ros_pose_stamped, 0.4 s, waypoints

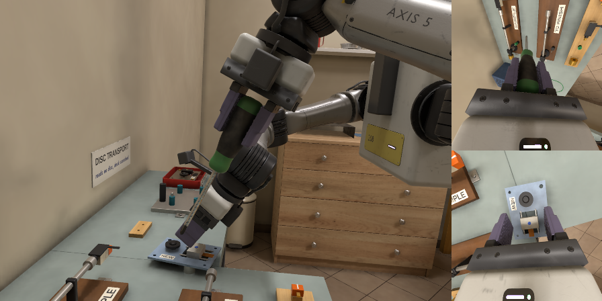R 523 232 71, 55 -14 -82, -24 -97 0, 58. L 452 415 293, 42 -3 -91, -87 29 -41, 29. Base. Camera 461 836 350, 1 -98 -20, -100 -3 5
right_pose: {position: {x: 0.5230, y: 0.2316, z: 0.0713}, orientation: {x: 0.947, y: -0.115, z: 0.298, w: 0.038}}
right_gripper: {position: 0.0583}
left_pose: {position: {x: 0.4525, y: 0.4150, z: 0.2925}, orientation: {x: -0.580, y: 0.785, z: -0.139, w: 0.165}}
left_gripper: {position: 0.0290}
base: {forward: 0.0000, left: 0.0000, turn_left: 0.000}

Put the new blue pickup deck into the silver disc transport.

right_pose: {position: {x: 0.5214, y: 0.2310, z: 0.0433}, orientation: {x: 0.946, y: -0.116, z: 0.300, w: 0.038}}
right_gripper: {position: 0.0183}
left_pose: {position: {x: 0.4526, y: 0.4150, z: 0.2928}, orientation: {x: -0.580, y: 0.785, z: -0.139, w: 0.166}}
left_gripper: {position: 0.0004}
base: {forward: 0.0000, left: 0.0001, turn_left: 0.000}
